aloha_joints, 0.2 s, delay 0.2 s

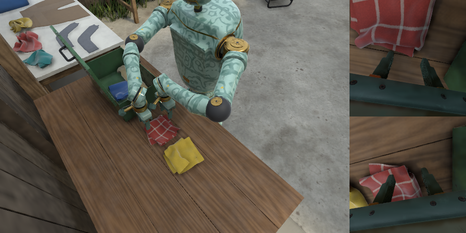R joints 97 -16 -101 50 -114 94 37, 528 123 56, 1 3 -100, 0 -100 -3, 55. L joints 98 37 -103 123 109 -95 116, 399 129 46, 0 1 -100, 0 -100 -1, 56. Torso joints 257. Base. Camera 731 662 863, -35 -48 -81, -79 61 -2
[1.711, 0.648, -1.796, 2.140, 1.895, -1.658, 2.017, 0.51, 1.701, -0.274, -1.759, 0.868, -1.995, 1.638, 0.649, 0.50, 0.257, 0.000, 0.000, 0.000]

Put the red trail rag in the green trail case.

[1.655, 0.667, -1.810, 2.125, 1.822, -1.631, 1.985, 0.51, 1.634, -0.268, -1.734, 0.850, -1.997, 1.548, 0.665, 0.50, 0.257, 0.000, 0.000, 0.000]
